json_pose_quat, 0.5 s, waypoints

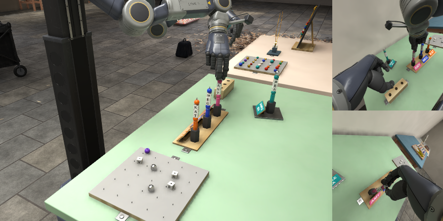R 520 75 148, 1 0 -100, 44 -90 0, 4, tips 5 36 123, 24 54 125, 6 57 125, -10 43 56, -22 41 51. L 451 303 204, 1 -41 -91, -93 33 -15, 18, tips 15 -23 124, 15 -71 126, 6 -43 74, -10 -40 66, -21 -39 59. Base. Camera 824 -792 487, -45 76 -47, 86 51 0
{"right": {"position": [0.520, 0.075, 0.148], "rotation": [0.001, -0.974, -0.224, -0.003], "gripper": 0.004, "thumb": [0.005, 0.036, 0.123], "index": [0.024, 0.054, 0.125], "middle": [0.006, 0.057, 0.125], "ring": [-0.010, 0.043, 0.056], "little": [-0.022, 0.041, 0.051]}, "left": {"position": [0.451, 0.303, 0.204], "rotation": [0.117, 0.554, -0.806, 0.176], "gripper": 0.018, "thumb": [0.015, -0.023, 0.124], "index": [0.015, -0.071, 0.126], "middle": [0.006, -0.043, 0.074], "ring": [-0.010, -0.040, 0.066], "little": [-0.021, -0.039, 0.059]}, "base": [0.000, 0.000, 0.000]}

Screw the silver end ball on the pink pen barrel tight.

{"right": {"gripper": 0.020, "thumb": [0.013, 0.029, 0.124], "index": [0.024, 0.064, 0.125], "middle": [0.006, 0.064, 0.125], "ring": [-0.010, 0.041, 0.062], "little": [-0.021, 0.040, 0.056]}, "left": {"position": [0.451, 0.303, 0.205], "index": [0.015, -0.070, 0.125], "little": [-0.021, -0.039, 0.060]}}
